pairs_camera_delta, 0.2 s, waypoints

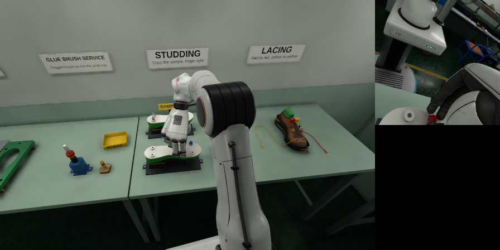R -25 115 798, 1 75 67, -24 65 -72, 13, tips 21 48 176, 34 82 178, 8 82 178, -14 61 80, -31 59 73. Base. Camera 761, 0 -75 -67

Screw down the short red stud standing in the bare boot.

position x=+0 y=+0 z=+0 rotation rx=+0.0 ry=-0.2 rz=+0.1 grip=+10 thumb thumb_x=+1 thumb_y=-4 thumb_z=+0 index index_x=+0 index_y=+6 index_z=+0 middle middle_x=+0 middle_y=+6 middle_z=+0 ring ring_x=+0 ring_y=-2 ring_z=+5 little little_x=+0 little_y=-2 little_z=+5 | base forward=+0 left=+0 turn_left=+0.0
